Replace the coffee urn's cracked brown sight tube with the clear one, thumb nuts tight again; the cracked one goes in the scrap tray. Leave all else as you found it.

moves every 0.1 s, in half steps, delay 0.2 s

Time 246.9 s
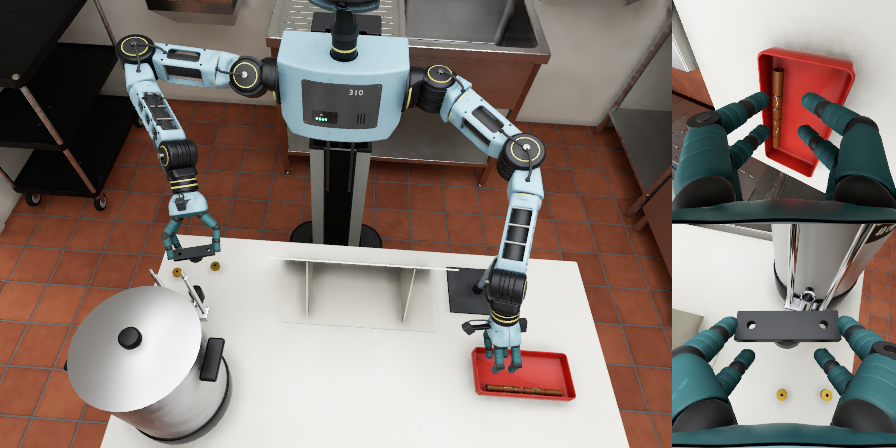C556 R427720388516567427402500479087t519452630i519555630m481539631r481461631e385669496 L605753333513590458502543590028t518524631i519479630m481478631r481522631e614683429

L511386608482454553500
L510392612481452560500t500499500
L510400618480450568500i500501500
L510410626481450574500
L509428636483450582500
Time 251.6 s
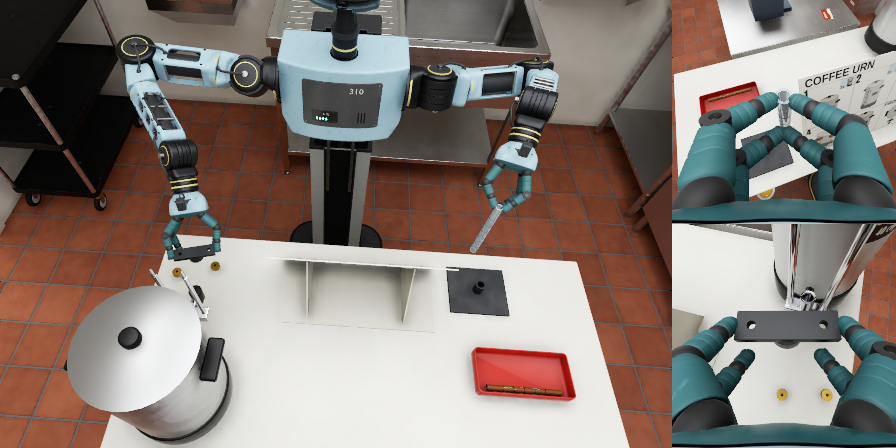C556 R427720388515567427402500479087t519452630i519555630m481539631r481461631e385670496 L591680394469562428408500539007t518511629i519488630m481495628r481504628e638679497

L367424515498496500500
L360436514498494502500
L357446515498494502500e452438337
L353458517498494502500e431428343
L351468517500494500500e412420354
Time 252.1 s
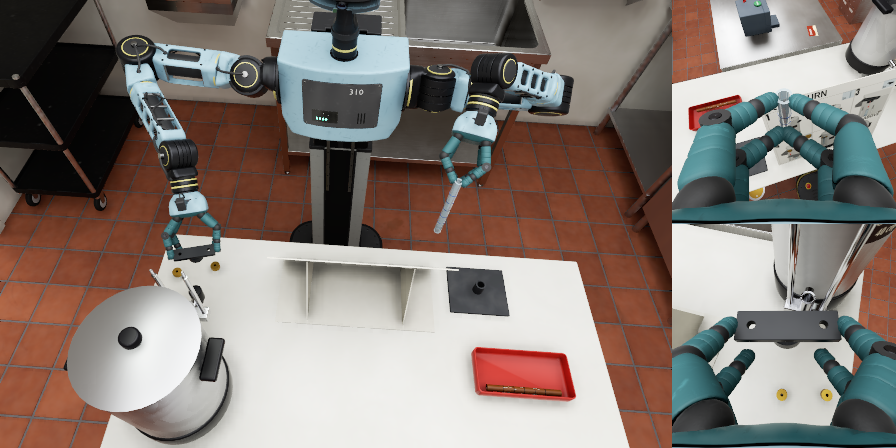C556 R427720388515567427402500479087t519452630i519555630m481539631r481461631e385670496 L565663396472562427407500535007t518511629i519488630m481495628r481504628e638671470

L349480518500494500500
L347490518498492500500
L347502518498492500500
L347512520498492500500
L351524519498490502500
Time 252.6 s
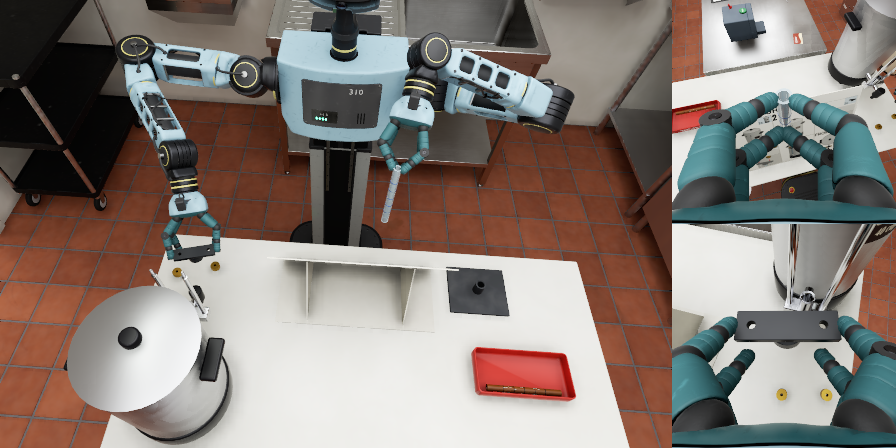C556 R427720388515567427402500480087t519452630i519555630m481539631r481461631e385670496 L534658398477562425405500530007t518511629i519488630m481495628r481504628e620655439

L353534519498490502500
L357548518498490502500
L363560518498488500500
L371576516498488500500
L381588515500486502500
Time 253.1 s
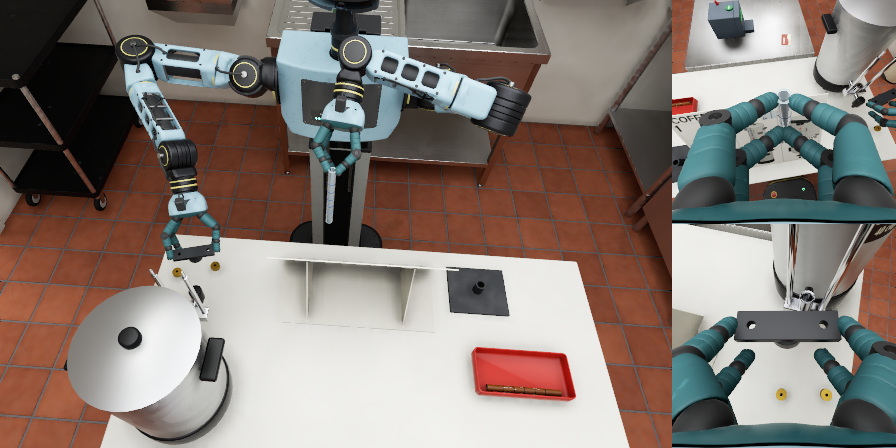C556 R426720388515567427402500480087t519452630i519555630m481539631r481461631e385670496 L503664401483562424403500522007t518511629i519488630m481495628r481504628e588643425

L397606514500486502500t501466476i500548449
L415616511500486502500
L439610510498486502500
L459594507498490502500
L479560505500494502500
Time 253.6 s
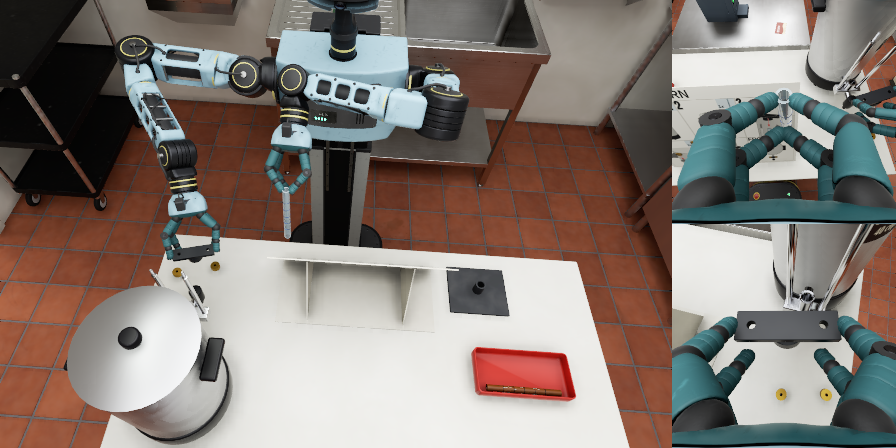C556 R426720388515567427402500479087t519452630i519555630m481539631r481461631e385670496 L480684404492562422401501511007t519511629i519488630m481495628r481504628e559645422

L492532503
hold
L502502502500500500500
hold
hold
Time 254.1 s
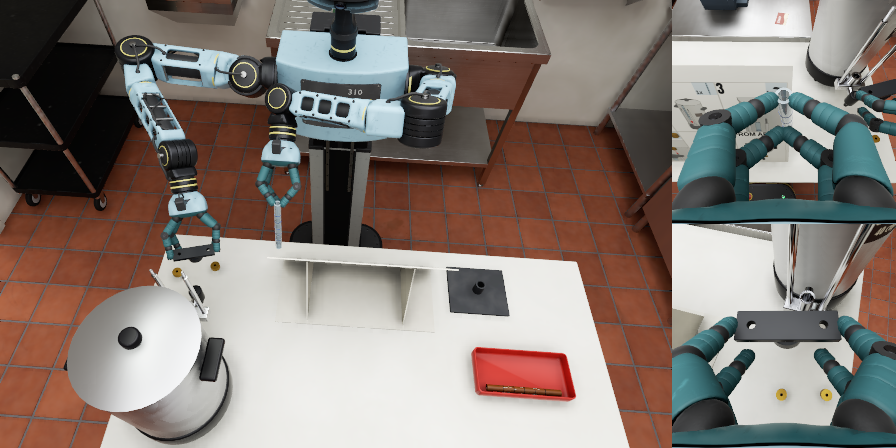C556 R426720388515567427402500479087t519452630i519555630m481539631r481461631e385670496 L475694404494562422400500507007t519511629i519488630m481495628r481504628e550650422

hold
hold
hold
L506498501
Lt499467476i500548448
hold
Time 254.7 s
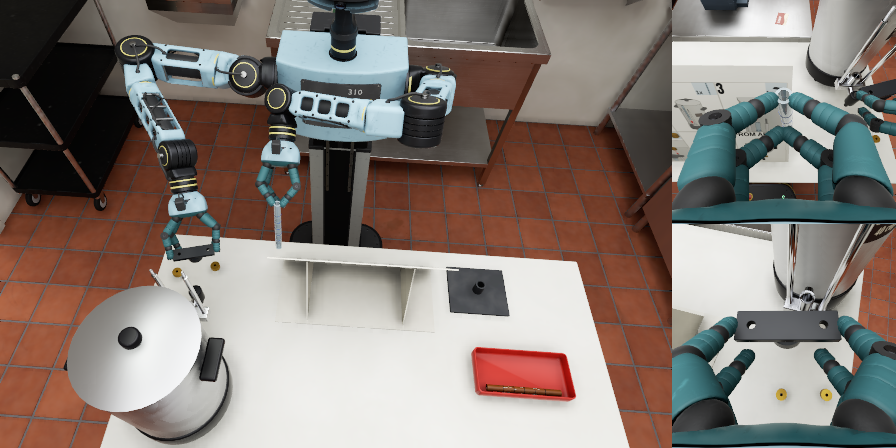C556 R426720388516567427402500479087t519452630i519555630m481539631r481461631e385670496 L475694404495562421400500507007t519511629i519488630m481495628r481504628e550650422

L505500503
hold
hold
hold
L502498502t501468481m500518489r500482489
Lt501468480m500482503r500518503
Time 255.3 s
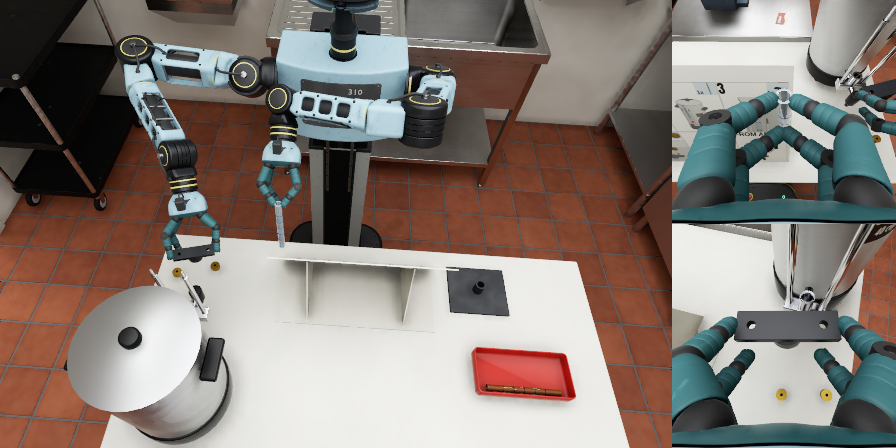C556 R426720388516567427402500479087t519452630i519555630m481539631r481461631e385670496 L476694404495562421400500507007t518511629i519488630m481495628r481504628e550650422

hold
Lt500466479
hold
hold
hold
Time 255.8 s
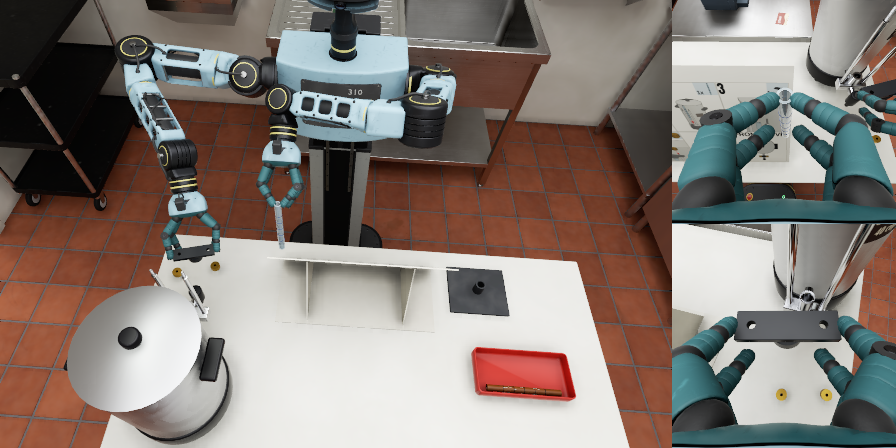C556 R426720388516567427402500479087t519452630i519555630m481539631r481461631e385670496 L476694404495562422400500507007t519512629i519489630m481483630r481517630e550650422

hold
hold
R502494502 L503496504e498492502
R502484502e500486498 L503486504e498482502
R502468502e500470498 L503470504e498466502
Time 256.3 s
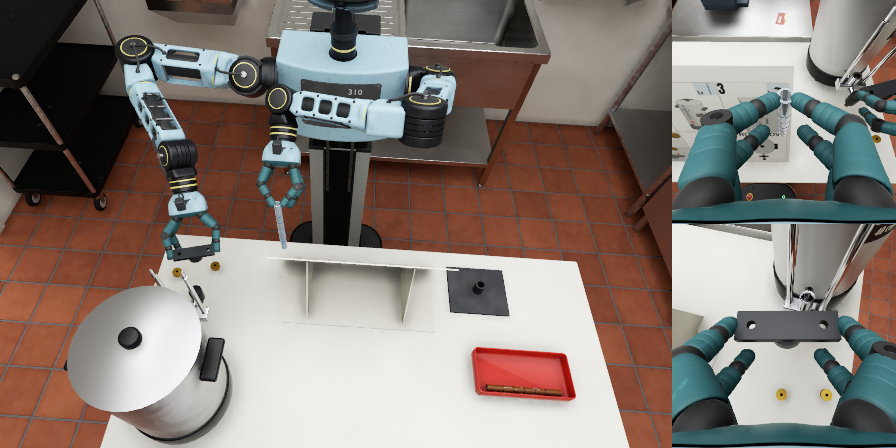C556 R426720388516567427402500479087t519452630i519555630m481539631r481461631e385670496 L476694404495562422400500507007t519513630i519489629m481478631r481522631e550650422

R503452504e500454498 L502452502e500454502
R505436503e500448500 L502436502e500444502
R505430503e500444500 L504430501e500440502
R502432502e500442500 L505432503e500440502
R502440502e500444500 L503440504e500444500
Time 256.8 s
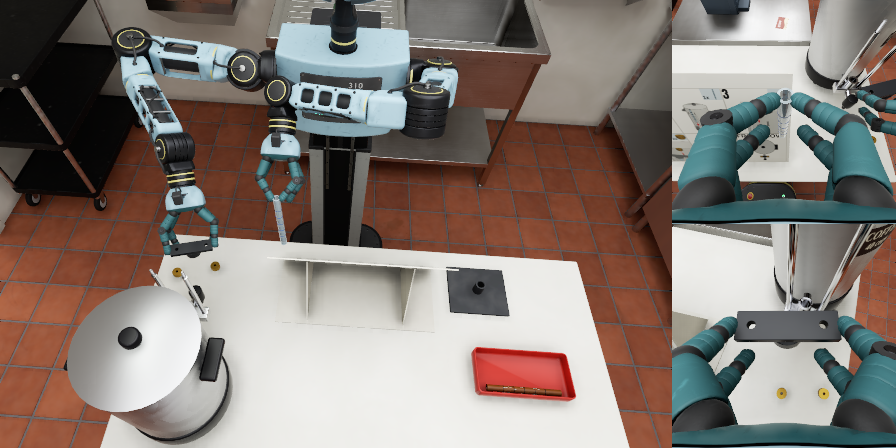C556 R426713388516567427402500479087t519452630i519555630m481539631r481461631e385663496 L476688404495562422400500507007t519513630i519490629m481478631r481522631e550643423

R502446502e500446498 L502446502e498446500
R502444502e500446498 L502446502e498446500
R502446502e500446500 L502446502e498446500
R503446504e500448500 L503446504e498448500
R503446504e500450500 L503448504e498450500
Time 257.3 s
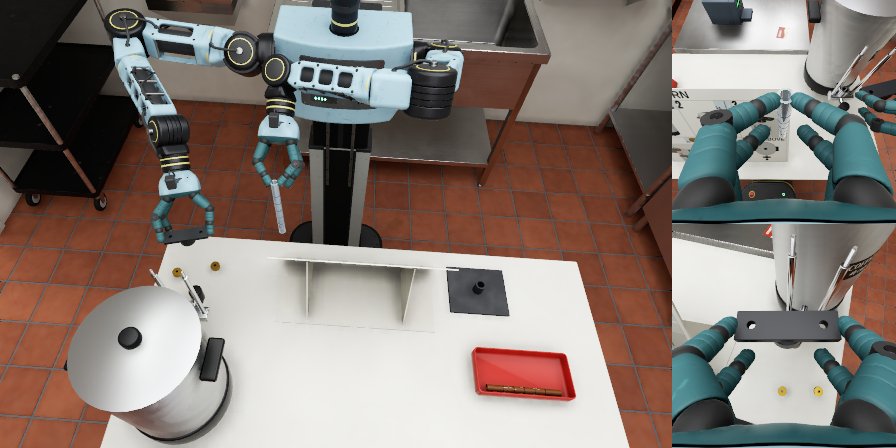C556 R426700388516567427402500479087t519452630i519555630m481539631r481461631e385652496 L476675404495562422400500507007t519513630i519490629m481478631r481522631e551631423

R503452504e500452498 L503454504e498452498
R502466502e499458496 L505466503e498460498
hold
hold
L502498502
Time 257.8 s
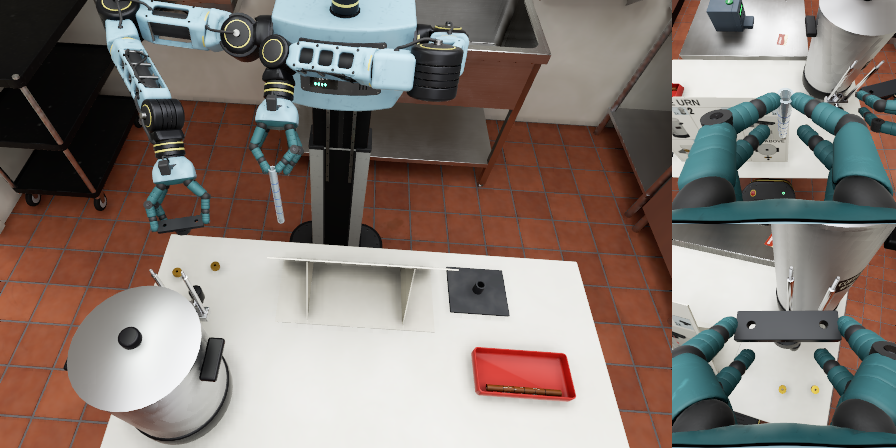C556 R426690388516567427402500479087t519452630i519555630m481539631r481461631e385641496 L476665404495562422400500507007t519513630i519490629m481478631r481522631e551620423

hold
hold
hold
B500498500
B500491500
B500481500
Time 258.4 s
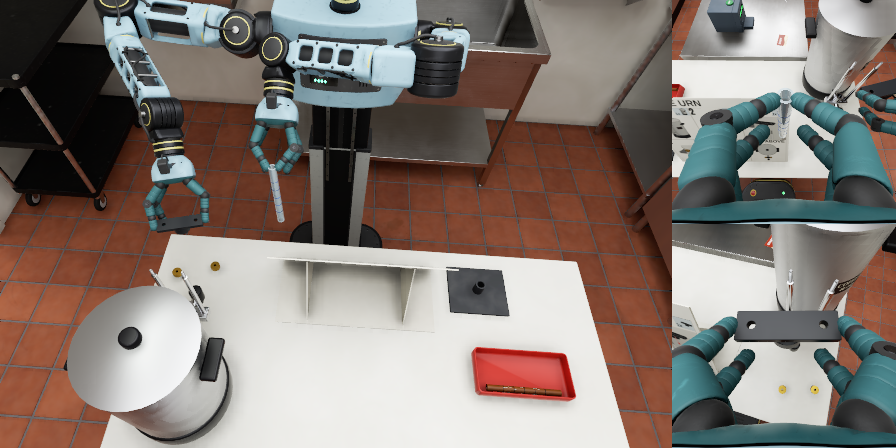C556 R426690388516567427402500479087t519452630i519555630m481539631r481461631e385640496 L476665404495562422400500507007t519513630i519490629m481478631r481522631e550619423

B499470501
B499461501
B499453501
B499449501
B499447501
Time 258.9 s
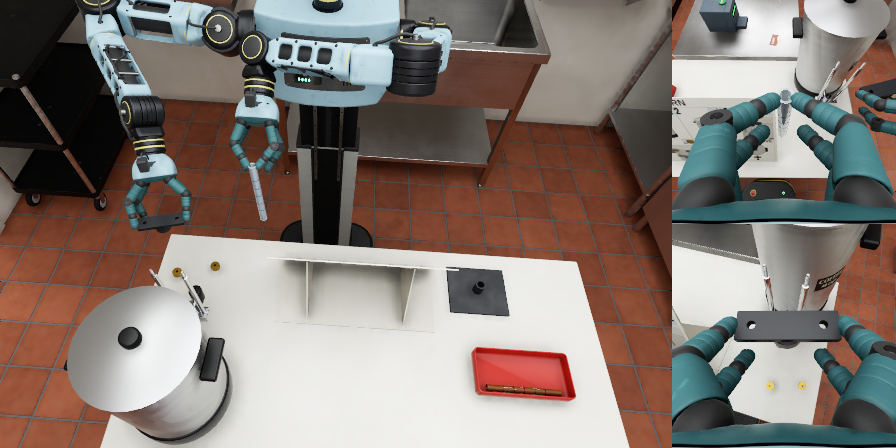C556 R414690389515567427402500479087t519452630i519555630m481539631r481461631e374639497 L463665405495562422400500507007t519513630i519490629m481478631r481522631e539619424

B499447501
R509496503 B499449501
B499455501
B499462501
B500472501
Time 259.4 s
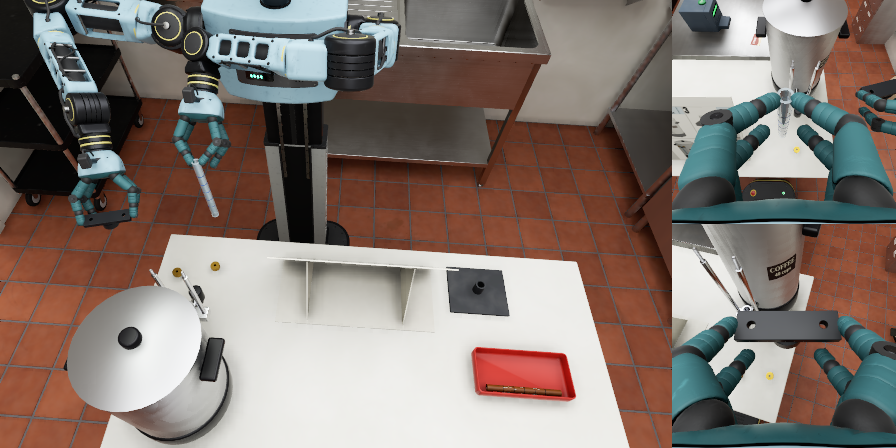C556 R388690391516567427402500479087t519452630i519555630m481539631r481461631e347640498 L438665407495562421400500507007t519513630i519490629m481478631r481522631e513619426

B500482501
hold
hold
hold
hold
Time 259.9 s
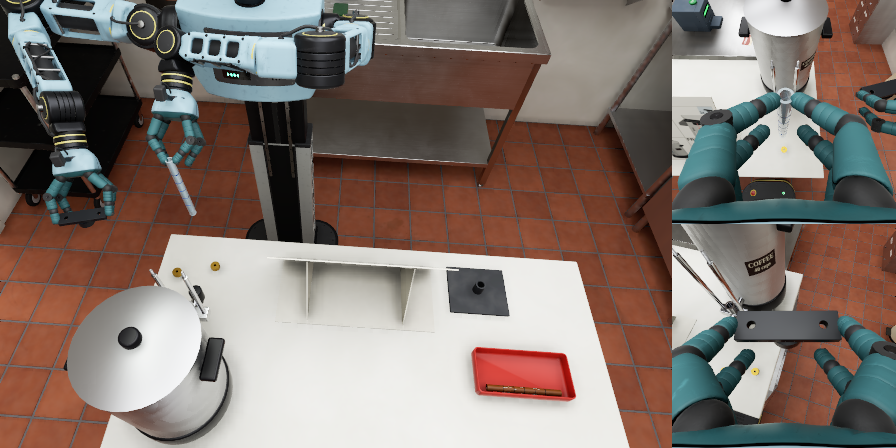C556 R376690392516567427402501479087t519452630i519555630m481539631r481461631e334640499 L425665408495562421400501506007t519513630i519490629m481478631r481522631e501619427

hold
hold
hold
hold
hold
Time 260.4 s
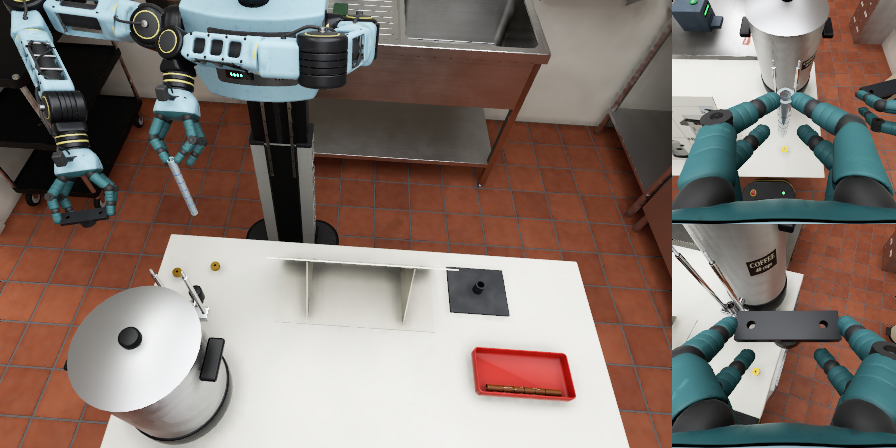C556 R376690392516567427402500479087t519452630i519555630m481539631r481461631e334639499 L425665408495562421400501506007t519513630i519490629m481478631r481522631e500619428

L505518481
R503498504 L500540460
L494564432
L492578416500502502500
L494588404
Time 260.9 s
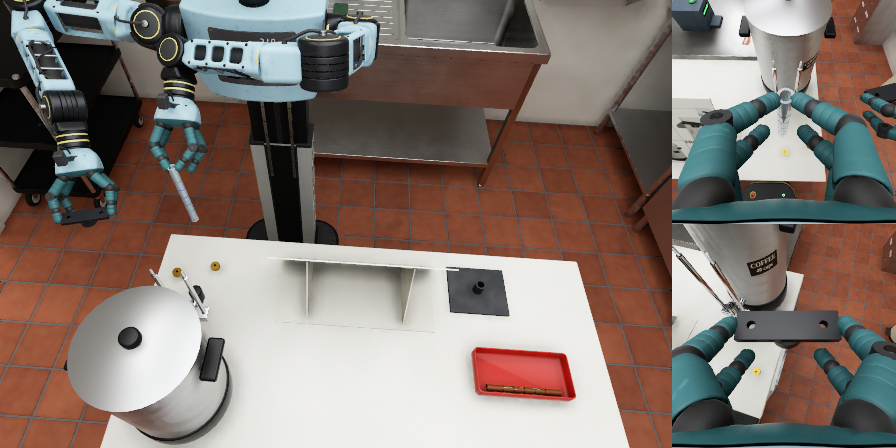C556 R377690392516567427402500479087t519452630i519555630m481539631r481461631e334639499 L426668404495562421400500506007t519513630i519490629m481478631r481522631e501620427

L497592401
L497592401
L496586406
L495568410
L496548416
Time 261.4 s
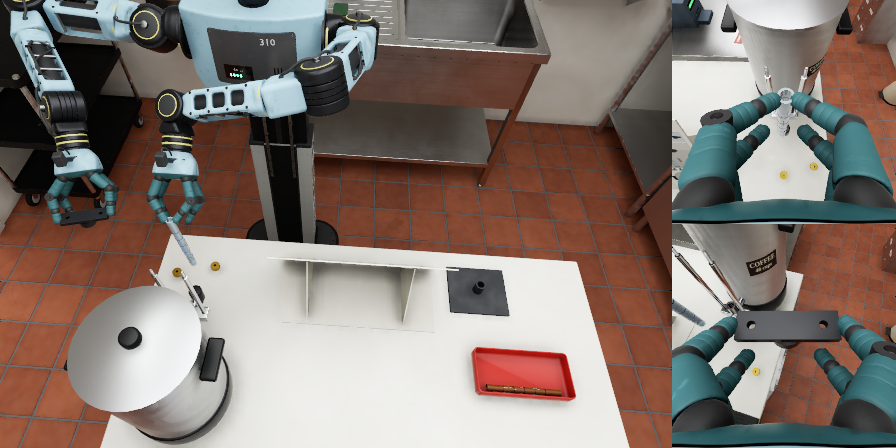C556 R377690392516567427402500479087t519452630i519555630m481539631r481461631e334639499 L424687384495562422400500506007t519513630i519490629m481478631r481522631e500630423

L496530422
L498518434
L501510455498502500500
hold
hold
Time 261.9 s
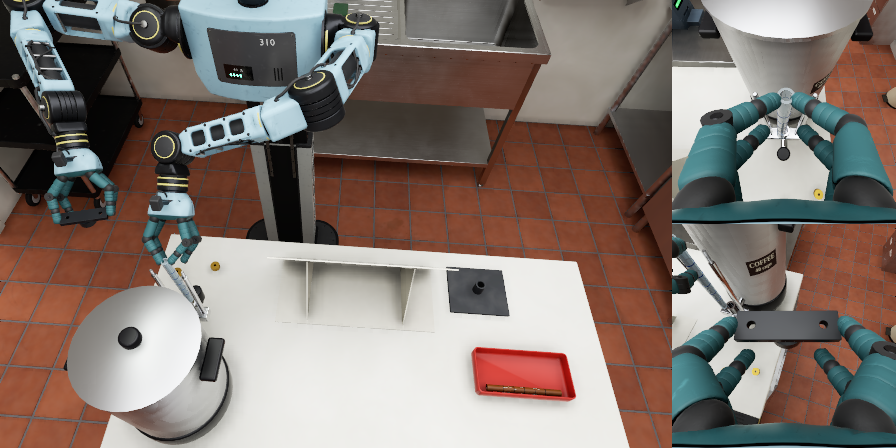C556 R376690392516567427402500479087t519452630i519555630m481539631r481461631e334639499 L422696367495562422400500506007t518513630i519490629m481478631r481522631e498638423

hold
hold
L502496502501500506500
L500494502501500510500
hold
hold
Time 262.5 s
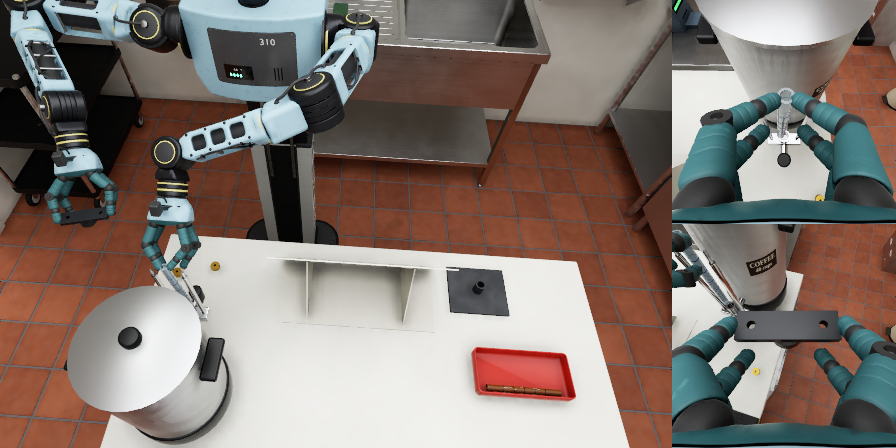C556 R376690392516567427402500479087t519452630i519555630m481539631r481461631e334639499 L422696365494562421400500507007t518513630i519490629m481478631r481522631e498639422

hold
hold
L503508504500500502500
L503516504
L505522503
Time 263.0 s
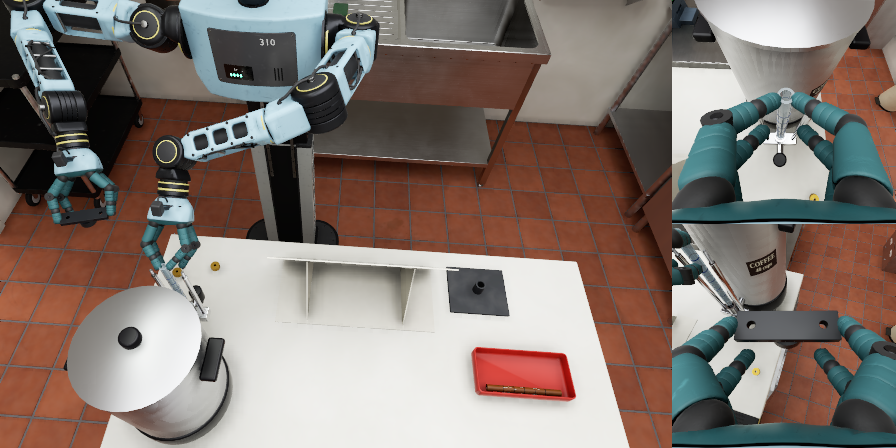C556 R376690392516567427402500479087t519452630i519555630m481539631r481461631e334639499 L422695365492562422400496507007t518513630i519490629m481478631r481522631e499639422

L505524503
L503528504
L503532504
L503536504
L503536504
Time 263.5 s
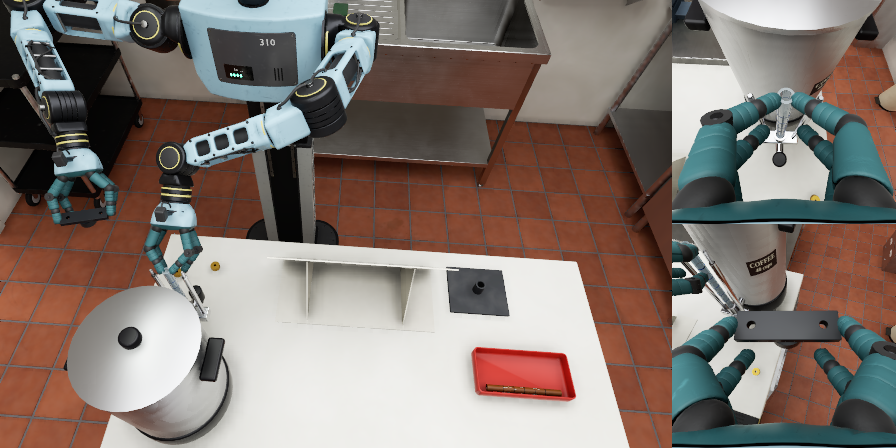C556 R376690392516567427402500479087t519452630i519555630m481539631r481461631e334639499 L422700365491562422400495507007t518513630i519490629m481478631r481522631e499641422

L503526504
hold
hold
hold
hold
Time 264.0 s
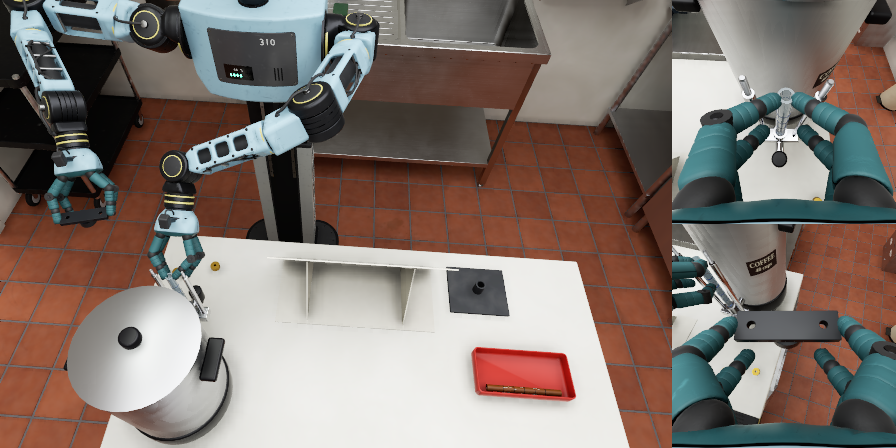C556 R376690392516567427402500479087t519452630i519555630m481539631r481461631e334639499 L422706366491562422400495507007t519513630i519490629m481478631r481522631e497645422

hold
Lt500480491i500530479
L502502502500502498500t499500500i500500501
Lt500499500i500501500m500503500r500497500
L503498504500500500500m500506500r500495500
L505486519i500502499
R508498499 L510470539t500498499
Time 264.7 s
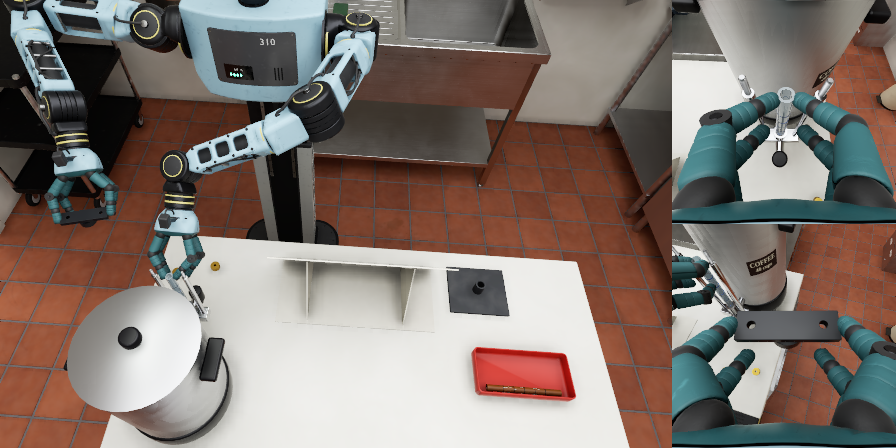C556 R376690392516567427402500479087t519452630i519555630m481539631r481461631e334639499 L422706366491562422400496508011t518515631i519488630m481478631r481521631e497645422

R535498493 L518458556500502500500i500503499
R570500483500502500500 L534454566502506500500t500497499i500504498
R609500472500508500500 L571462566506518497500t500502500i500497500
R634500462500514500500 L610476558509528495500t500503500i500495501
R647498458498522500500 L642484546511534492500t500503501i500494502m500499500
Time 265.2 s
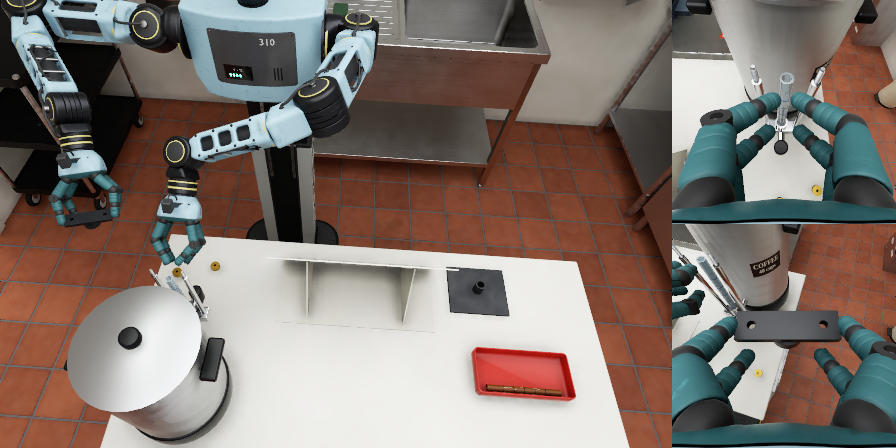C556 R380690391516567428402500479087t519452630i519555630m481540631r481461631e334643496 L424701373490562422400495509007t519513630i519490629m481483631r481517631e501640421

R655496455498528502500e585638326 L657488533513534492500
R655496457498534502500e619616321 L661488523511530492500t500501500i500497501
R650498460498538502500e641586331 L660488517509526493500e674470555
R613512457498530502500 L659488511507520495500e668480572
R570524455498520502500 L655488509507516495500e656490586
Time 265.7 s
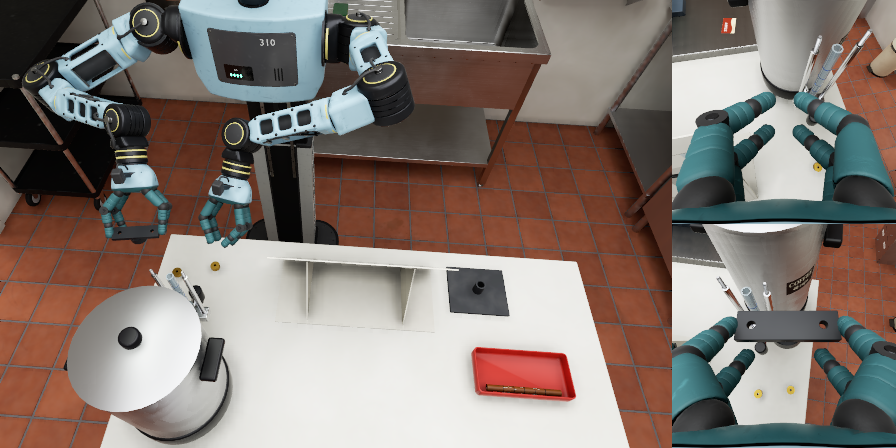C556 R405691382507568427400501491087t519452630i519555629m481540631r481461631e345670465 L446697381478566429404498528015t519516631i519485630m481483631r481517631e534631422

R531526467498510500500 L635488510506510497500e634502587
L607490512504506497500e601508578
R499506496 L564494511
L531498507
hold
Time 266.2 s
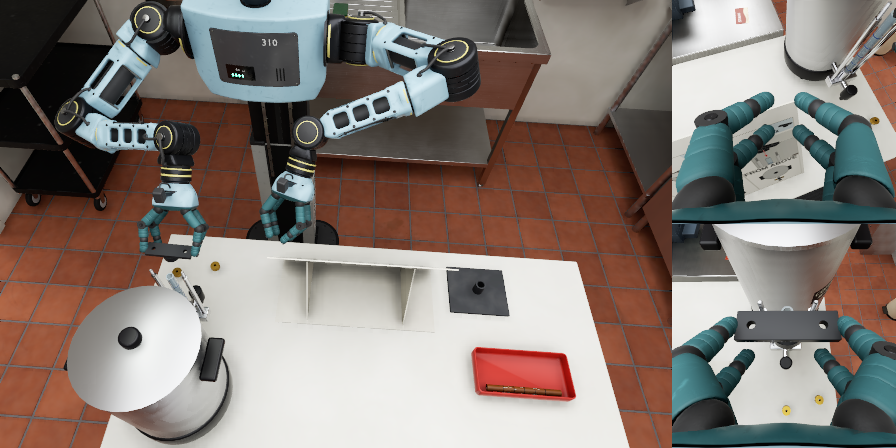C556 R424694373494567426400500508087t519452630i519555629m481540631r481461631e362678448 L480695383471570435408499540017t519517631i519483631m481483631r481517631e565629438

hold
hold
L500498502
hold
hold
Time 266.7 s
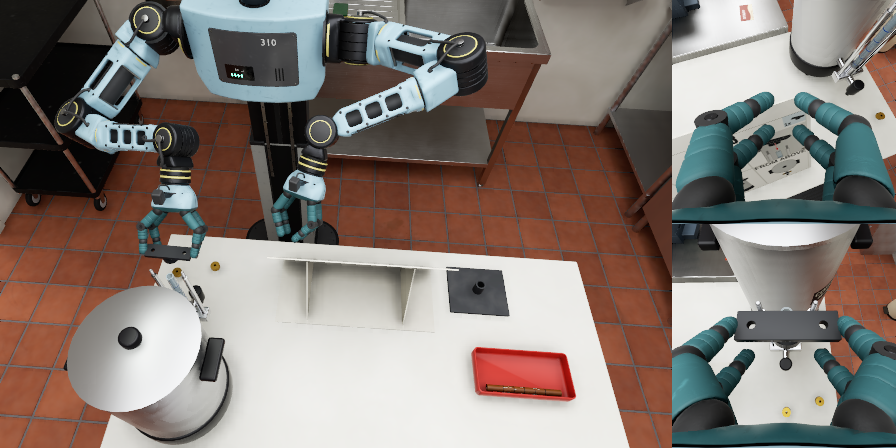C556 R423695373494567426400500508087t519452630i519555629m481540631r481461631e362678448 L484695384471571436409499541017t519517631i519483631m481483631r481517631e568630441

R497498505
hold
hold
hold
hold
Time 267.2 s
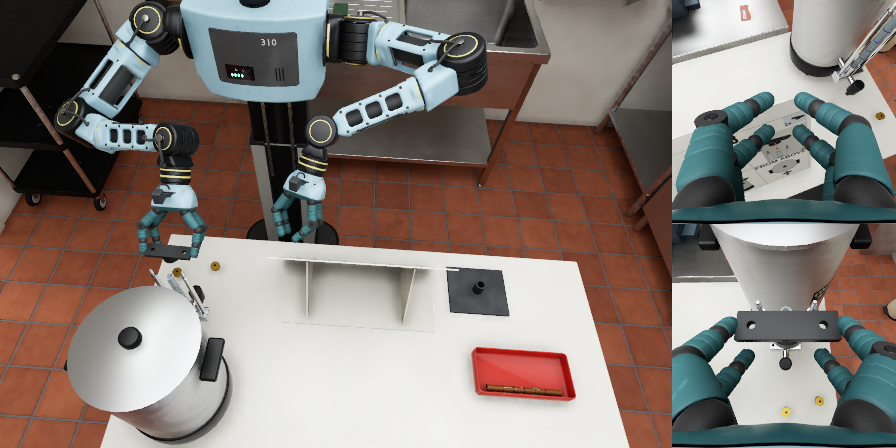C556 R423695373494567426400500508087t519452630i519555629m481540631r481461631e361678449 L484695384471571435409499540017t519517631i519483631m481483631r481517631e568630441

R498504484496500501500
R495510464492498501500
R495516452490498501500
R497520454492498499500
R500524470494498499500
R500528486
